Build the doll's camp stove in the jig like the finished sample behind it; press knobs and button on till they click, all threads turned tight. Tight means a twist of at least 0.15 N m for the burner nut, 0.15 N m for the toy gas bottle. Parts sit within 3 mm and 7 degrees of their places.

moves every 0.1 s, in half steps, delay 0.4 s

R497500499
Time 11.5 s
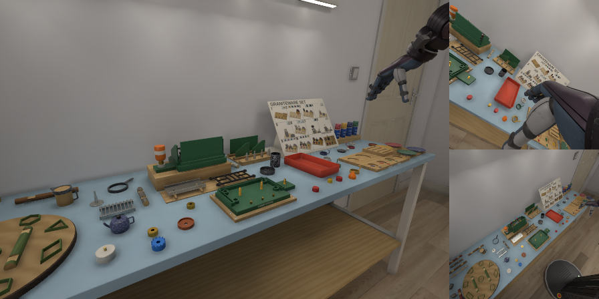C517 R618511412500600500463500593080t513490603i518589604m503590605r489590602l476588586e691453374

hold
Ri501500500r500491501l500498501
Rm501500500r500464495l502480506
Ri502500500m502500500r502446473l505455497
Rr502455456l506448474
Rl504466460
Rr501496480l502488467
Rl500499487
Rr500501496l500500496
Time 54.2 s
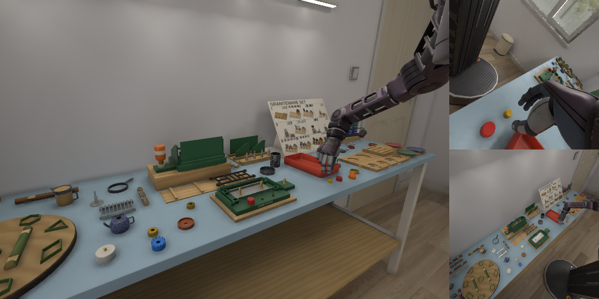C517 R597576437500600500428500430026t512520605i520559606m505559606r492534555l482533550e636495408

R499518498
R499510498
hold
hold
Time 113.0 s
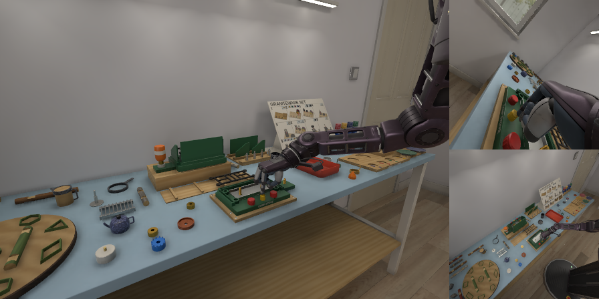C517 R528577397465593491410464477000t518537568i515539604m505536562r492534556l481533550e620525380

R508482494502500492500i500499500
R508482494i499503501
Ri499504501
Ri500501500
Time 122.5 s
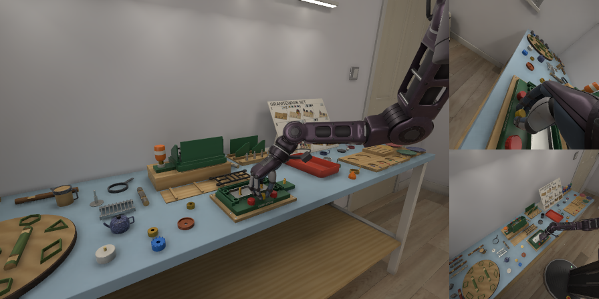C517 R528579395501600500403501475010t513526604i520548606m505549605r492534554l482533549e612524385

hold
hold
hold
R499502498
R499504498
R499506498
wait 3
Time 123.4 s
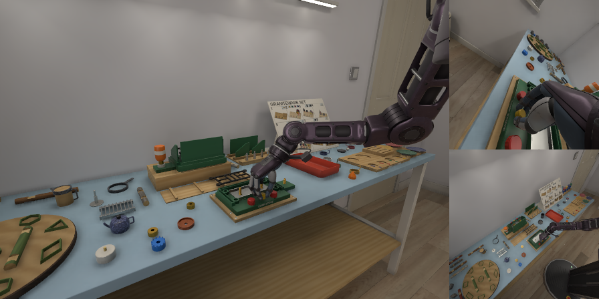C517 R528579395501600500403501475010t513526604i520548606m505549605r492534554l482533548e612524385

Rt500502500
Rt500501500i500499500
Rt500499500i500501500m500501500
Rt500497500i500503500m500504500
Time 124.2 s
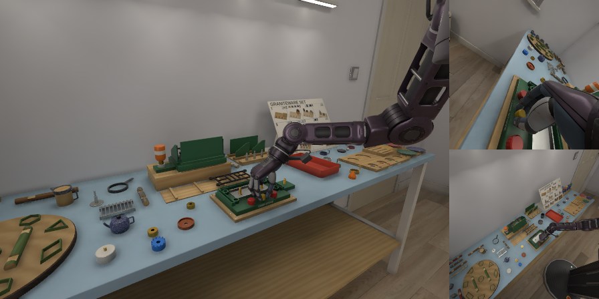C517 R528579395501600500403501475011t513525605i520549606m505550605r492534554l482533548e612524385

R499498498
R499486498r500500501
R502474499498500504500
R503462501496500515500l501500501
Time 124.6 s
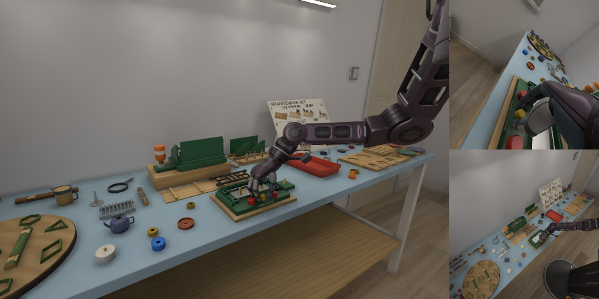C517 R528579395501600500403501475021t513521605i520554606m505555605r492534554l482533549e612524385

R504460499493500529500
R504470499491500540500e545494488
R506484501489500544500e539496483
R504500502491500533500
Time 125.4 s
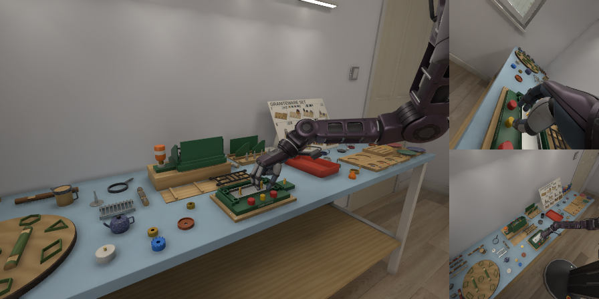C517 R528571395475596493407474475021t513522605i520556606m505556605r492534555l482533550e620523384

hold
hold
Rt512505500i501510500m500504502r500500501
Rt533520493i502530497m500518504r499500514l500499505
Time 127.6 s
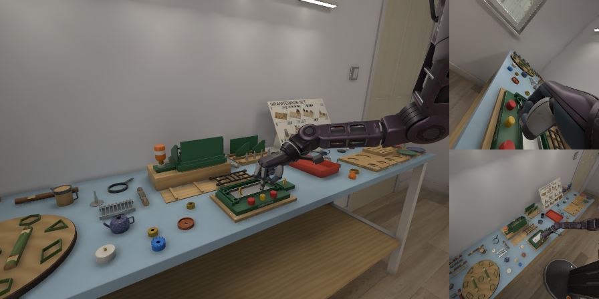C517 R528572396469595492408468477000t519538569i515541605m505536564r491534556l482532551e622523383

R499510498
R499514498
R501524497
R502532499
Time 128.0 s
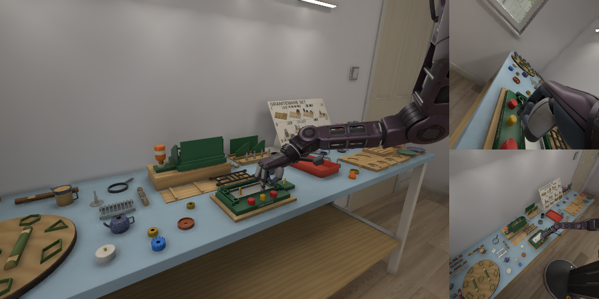C517 R529574396469595491408468476000t518537568i515540604m505537563r491534555l482533551e621523383

R504532499
R508534502i500501500
R502534503i500501500
R495534503
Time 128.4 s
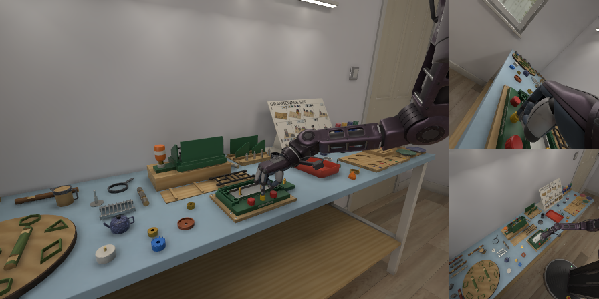C517 R529577395469595491409468476000t518537568i515541605m505537563r491534555l482533551e621524382

R494534499i500496499
R497536495i500496499
R502550496i500497499
R504564499i500497499
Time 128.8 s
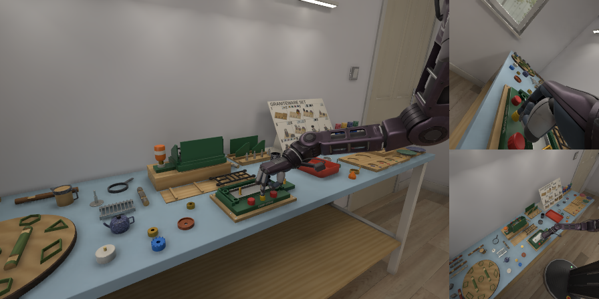C517 R529577396467594491409466476000t518537568i514544605m505537563r491534555l482533551e620524382

R495504503500500500500i500497499
Ri500497499
hold
R492502503501500497500i500498499
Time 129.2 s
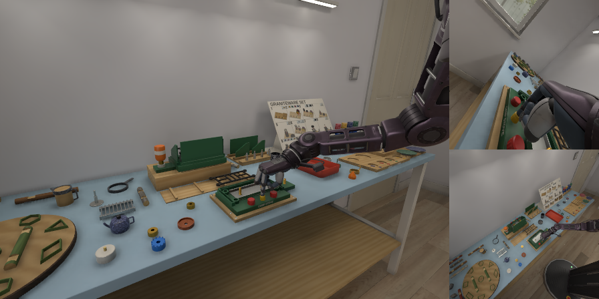C517 R529577395466594491410465476000t518537568i514541605m505537563r491534555l482533551e619524381

hold
R492502503500500500500
R499504498i500499500
R503500493
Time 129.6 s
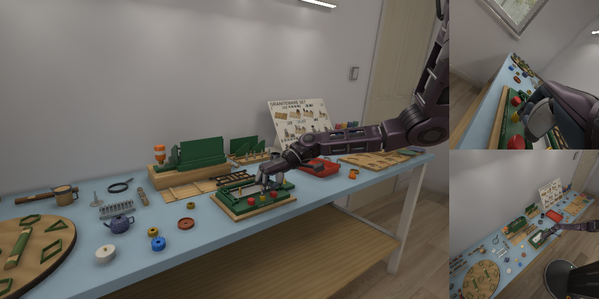C517 R529577395466593490410465476000t518537568i514541605m505537563r491534555l482533551e619524381

R499500496
R501496497501500497500i500501500
R506486498504500495500
R512480497504500495500
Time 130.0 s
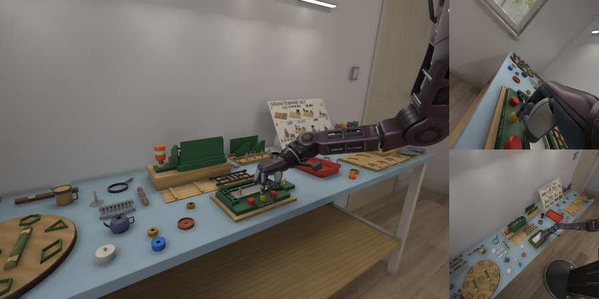C517 R528577396466593490410464476000t518537568i515538604m505537563r491534555l482533551e620524382

Ri500502501
R504494495501500497500
R499500498
hold
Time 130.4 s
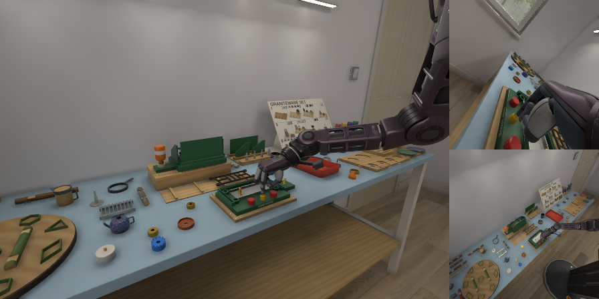C517 R529575396468594491409467476000t518537568i515539604m505537563r491534555l482533551e621524382

hold
hold
hold
R497500499
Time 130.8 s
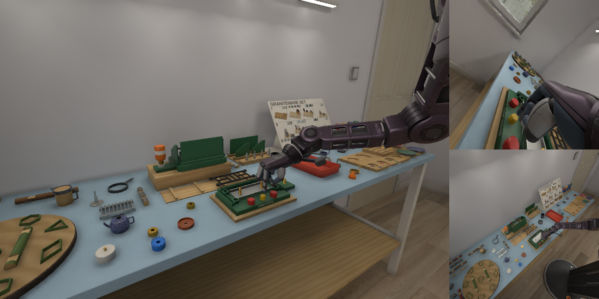C517 R530574395469595492408468476000t518537568i515540605m505537563r491534555l482533551e623523383

R496498501503500491500
R493494497506500481500
R491490497509500467500
R488488496509500460500
R489488498510500462500
R492490498509502470500
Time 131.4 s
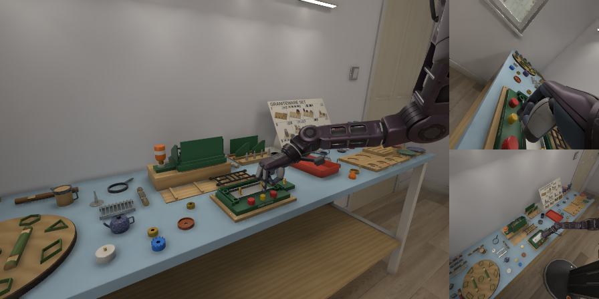C517 R529574396472596493407471475000t518537568i515540605m505537563r491534555l482533551e622523383

R496494498505502482500
hold
hold
hold
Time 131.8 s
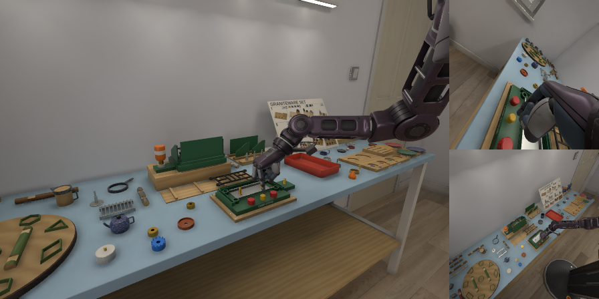C517 R528572396497600500403497474000t518537568i515540605m505537563r491534555l482533551e615522387

Rt500501502i499502501
Rt499499514i499514503m499501509
Rt497484532i501532503m499510527
Rt496464534i503539501m499535540
Rt496455522i504533498m501547532
Rt498466507i505525496m501540517l501500499
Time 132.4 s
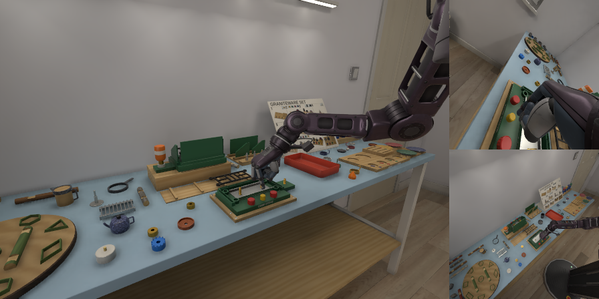C517 R528571396500600500403500475000t518537568i515541605m505537563r491534555l482533551e614522388

Rm501525502
Rt500493499m500511500
hold
Rt499512501i500488501m500488500
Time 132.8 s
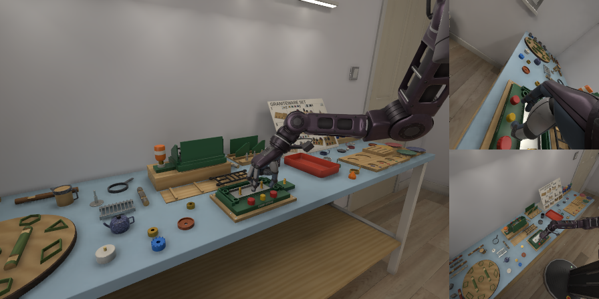C517 R528571396500600500403500475049t514508605i516575608m504564603r491534555l482533551e614522388

R499502498i500488501m500488500
Rt500512501i500489500m500489500
Ri500492499m500488500
Rt500504499i500490500m500488500
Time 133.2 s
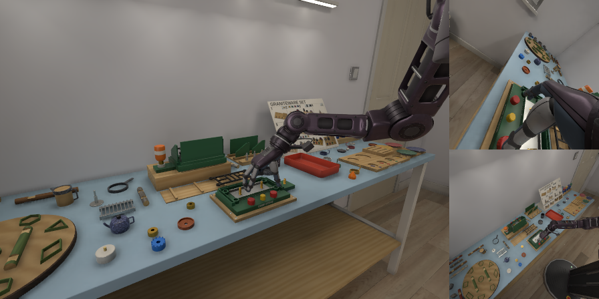C517 R528571396500600500403500475080t513489603i520588605m505589605r491534555l482533550e614522387

Rt500503498i500489500m500488500
Rt500508500i500488500m500488500
Rt500510500i500495500m500494500
Rt500511500i500494500m500494500
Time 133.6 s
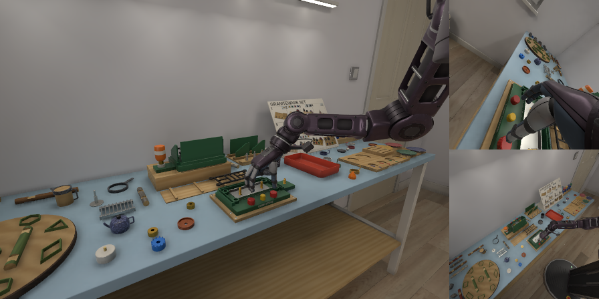C517 R528572396500600500403500475058t513504606i520574606m505575606r491534555l482533550e614522387

Rt500510500
Rt500500499m500497499
Rt500500499i500497499r500500499l500500499
Rt500502499r501500500l500501500
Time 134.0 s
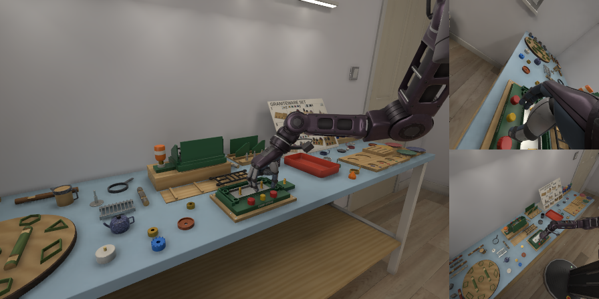C517 R528572396500600500403500475035t513512605i520561606m505560606r491534555l482533550e614522387

Rt500504500r500500499l500500499
hold
Rl500500499
Rr500500499
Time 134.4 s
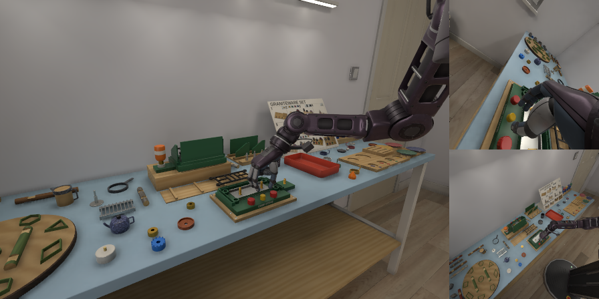C517 R528572396500600500403500475028t513516604i520557605m505557605r491534555l482533549e614522387

Rt500501500i500501500r500500501l500500501
R499502498m500501500
R499504498
Rr500500501
R499502498
R499502498
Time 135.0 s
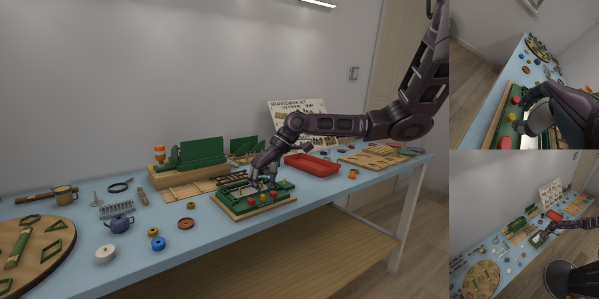C517 R528572396500600500403500475023t513520604i520556605m505557605r492534554l482533549e614522387

hold
R499504498
hold
R499504498
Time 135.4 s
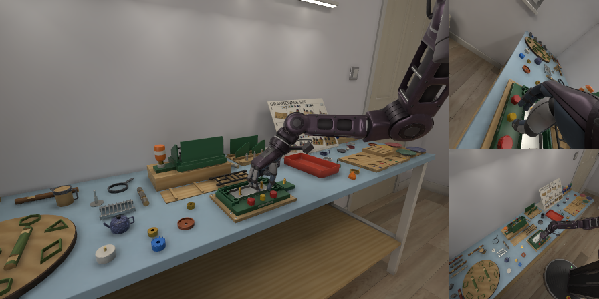C517 R528572396500600500403500475023t513521604i520557605m505558605r492534555l482533550e614523387

hold
R501502497
R501502497
R499504498
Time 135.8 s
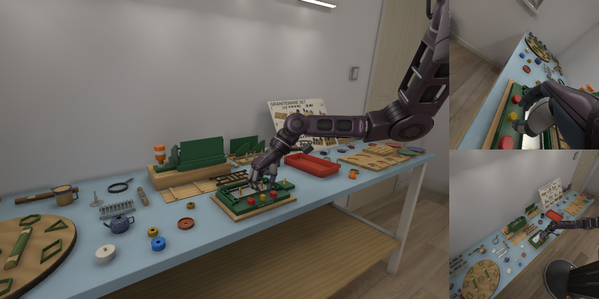C517 R528573396500600500403500475023t513521604i520557605m505558605r492534555l482533550e614523387

hold
R499504498
hold
R502510499
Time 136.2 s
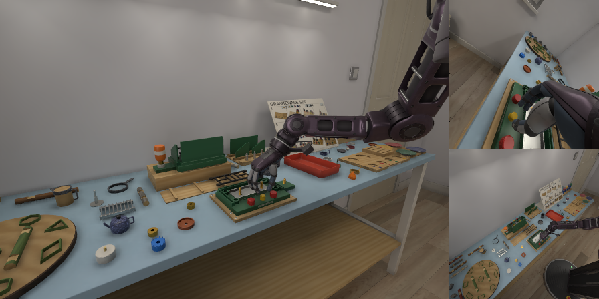C517 R528573395500600500403500475023t513521604i520557605m505558605r492534555l482533550e614523387

R500520500
R499526498
R498526497
R499520498
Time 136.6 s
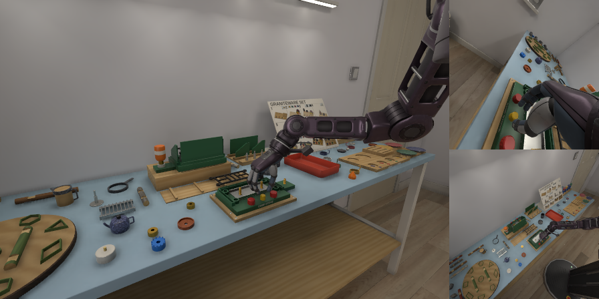C517 R528574395500600500403500475023t513521604i520557605m505558605r492534555l482533550e614523387

hold
hold
hold
Rt500504500i500497500m500496500
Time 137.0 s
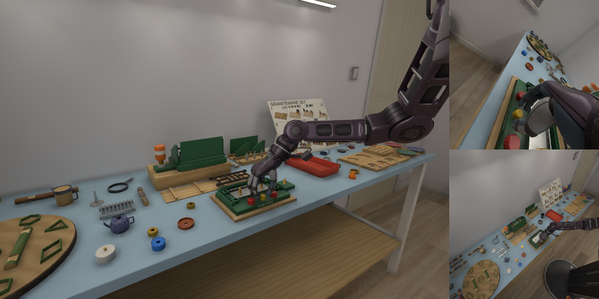C517 R528578395500600500403500475023t513521604i520557605m505558605r492534555l482533550e613523386

hold
Rt500504500
Rt500504500i500497500m500496500
Rm500496500
Rt499503500i500497500
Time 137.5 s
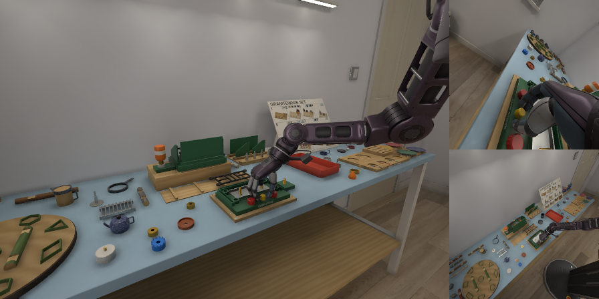C517 R528580396500600500403500475022t513521604i520556605m505557605r492534555l482533550e613524386

Rt499504500i500497500m500496500
Ri500497500m500496500
Rt500499500i500501500m500496500
Rt501502499i499500500m500500499
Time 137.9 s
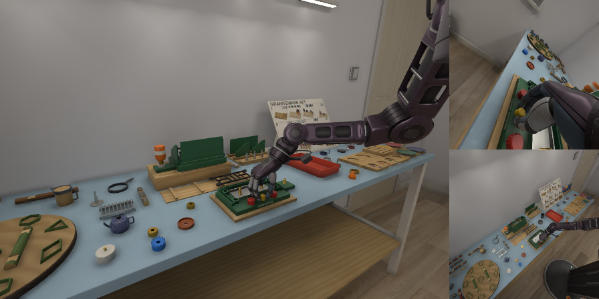C517 R528580396500600500403500475013t513526604i520553605m505552605r492534555l482533550e613524386

Rt501503499m500501500r500500499l501500499
R499496498t500504499i500499500r500500498
R499494498
R499494498m500499500
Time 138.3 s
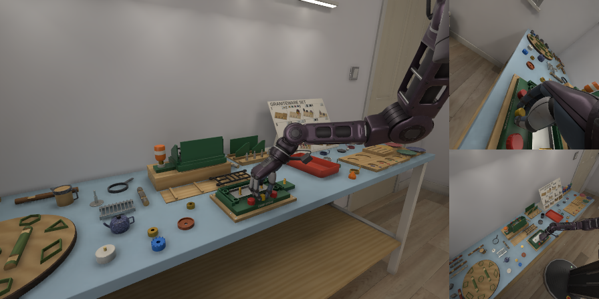C517 R528580396500600500403500475010t512527605i520552605m505548605r492534555l482533550e613524386

R499496498t500502500m500498499l500500499
R499496498
hold
hold
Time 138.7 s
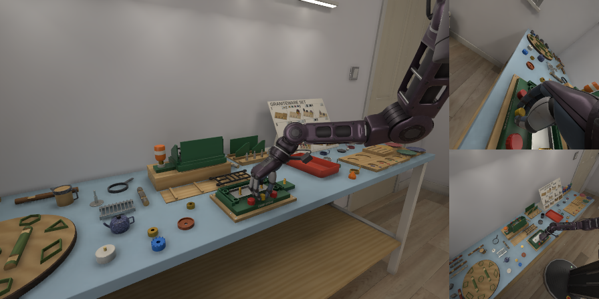C517 R528579396500600500403500475010t512528604i520552605m505550605r492534554l482533549e613524386

hold
hold
hold
hold
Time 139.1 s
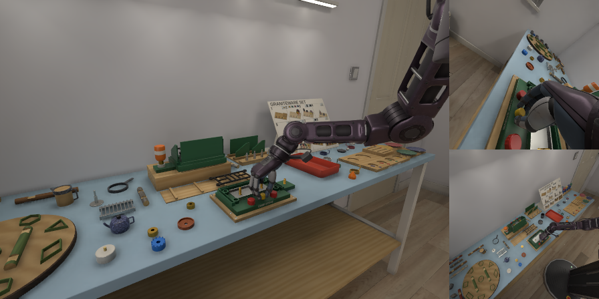C517 R528578396500600500403500475010t512528605i520552605m505549605r492534554l482533548e613523386

R499502498
R499504498
R499506498
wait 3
Rm500499500
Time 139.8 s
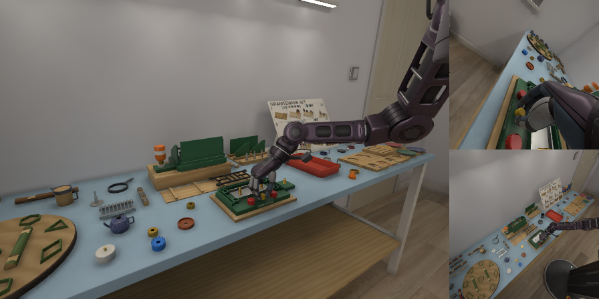C517 R528579396500600500403500475010t512528605i520552605m505549605r492534554l482533548e613523386

Rt500501500m500499500
Rt500499500i500501500m500501500
Rt500497500i500504500m500503500
Rt500495500i500506500m500505500
Ri500503500
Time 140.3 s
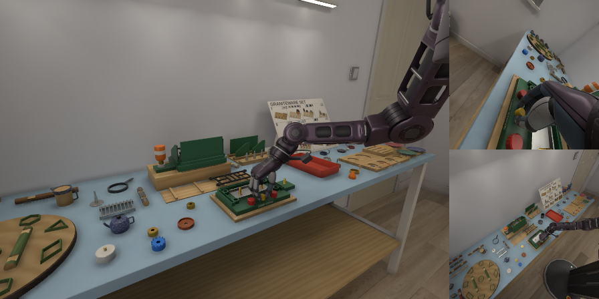C517 R528579396500600500403500475010t512528605i520552605m505549605r492534554l482533548e613524386

Rm500504500r500500501l500500501
hold
Rr500500502
R501488497l500500501
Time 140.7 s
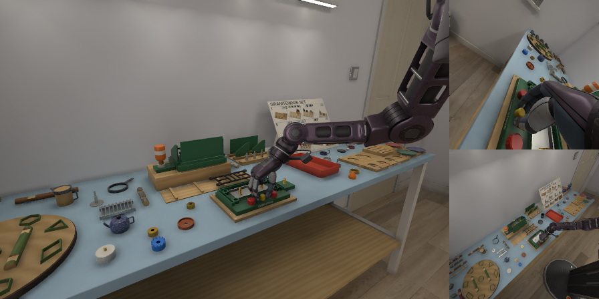C517 R528579396500600500403500475017t512524605i520556605m505553605r492534554l482533548e613524386

R501474497499498503500
R502462499496498515500
R502460499493500529500
R504470499489500541500
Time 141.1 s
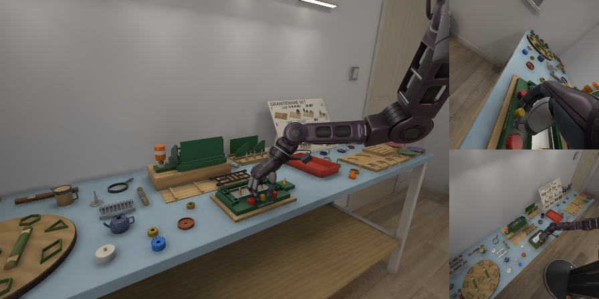C517 R528579396500600500403500475021t512522605i520556605m505556605r492533555l482533549e613524386

R506484498489500544500e543496485
R506498501491502533500
R501506502496502519500
R498508501
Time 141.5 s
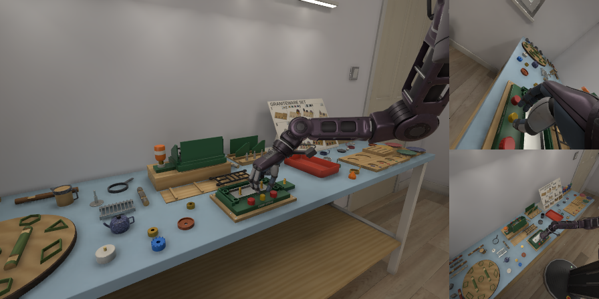C517 R528573395489599497404488474021t512522605i520556605m505556605r492534556l482533550e617522387

R499506498499500503500
R499502498
hold
hold
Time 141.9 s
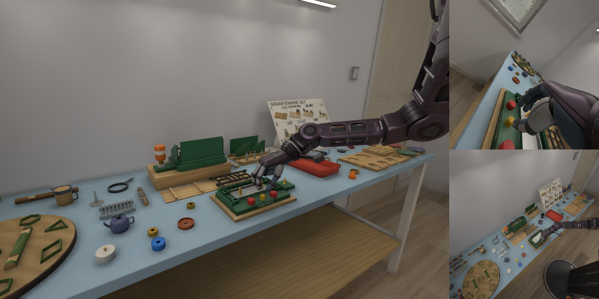C517 R529572396469595493408469476021t512522605i520556605m505556605r492534556l482533550e622522384

Rt504502500i500504501m500501500
Rt524513497i502519500m500510503r500500504l500500501
Rt540528487i503544492m500538502r499508529l500499511
Rt540543473i502550484m499554494r495543545l494518534
Rt519549464i500541480m499559479r494580527l486555532
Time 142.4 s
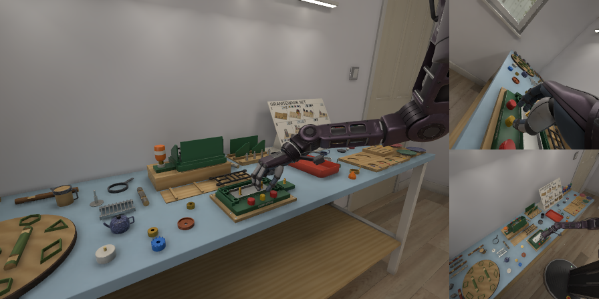C517 R529573396469595492408468476021t512522605i520556605m505556605r492534556l482533550e622522384

Rt496542467i500525482r495581499l483566513
Rt491524480m499519485r497551481l486553490
Rt494508494i499502498m499504495
Rt498495504i494481515m499483511r500498502l498506495
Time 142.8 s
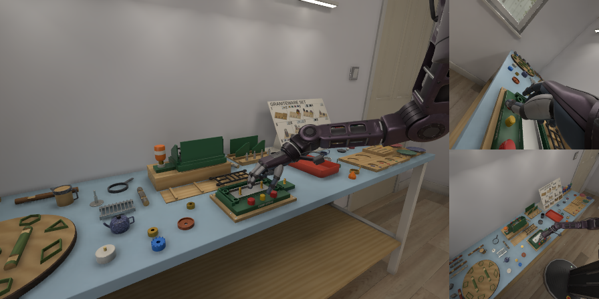C517 R529573396469595492408468476034t551545595i523595601m505589609r491540584l482532563e622522384

Rt494482511i491454524m499443516r502464517l502484510
Rt485470510i494432519m501417491r505425504l511449509
Rt474462501i498439507m502431466r506423472l515437487
Rt476468495i500463498m503464459r504449458l513451466
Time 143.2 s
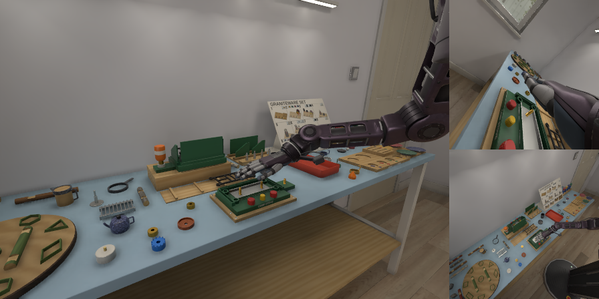C517 R529573396469595492408468476024t551585564i522618585m504626588r485620583l464600574e622522384

Rt482479493i500486497
Rt492492496i500495499r501497489
Rt496498498r500500495l501500495
R500500500t498498499r500501496l500500498
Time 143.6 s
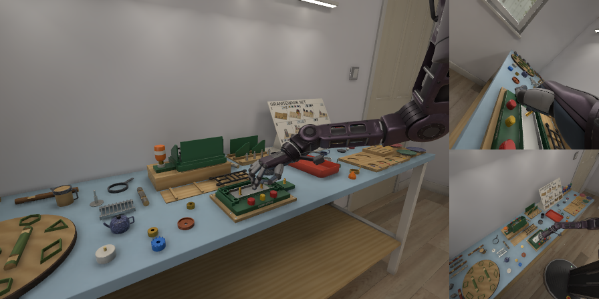C517 R529573396469595492408468476000t532553573i514549607m505541578r490540579l475542576e622522384

R499504503
R498506504l500500499
R497508502
R497508499
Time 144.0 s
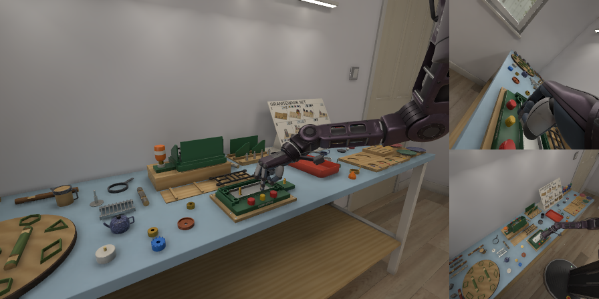C517 R529573396469595492408468476000t519539568i514542605m505537563r492533559l481532552e622522384

R499512498
R501520497
R501530497
R502532499
